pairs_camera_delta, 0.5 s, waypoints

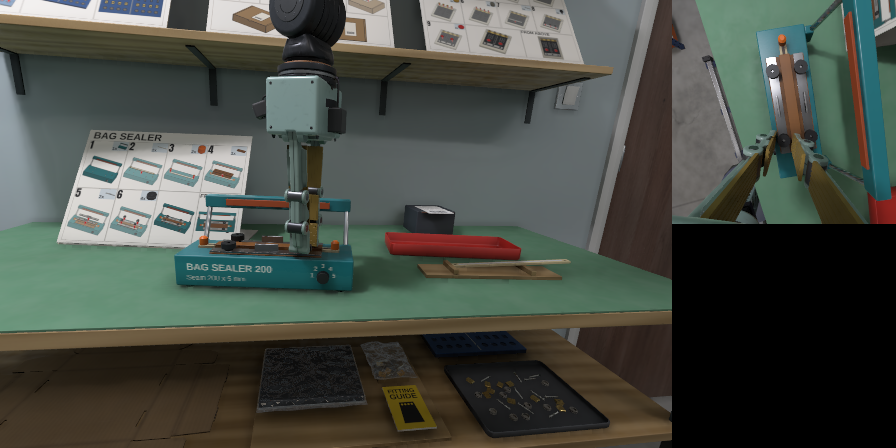R -53 19 536, -4 97 23, 29 -21 94, 31. Base. Camera 237, 4 -97 -23

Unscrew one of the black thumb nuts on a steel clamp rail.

position x=+0 y=+0 z=+0 rotation rx=-1.8 ry=+44.7 rz=+10.4 | base forward=+0 left=+0 turn_left=+0.0
